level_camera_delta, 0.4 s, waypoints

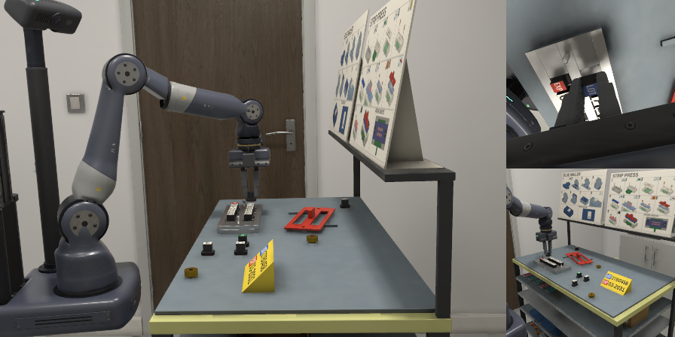R -16 268 1358, 0 100 0, 100 0 -6, 18. Base. Camera 342, -1 15 99, 100 4 0

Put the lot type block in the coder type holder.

R500508500500499500492
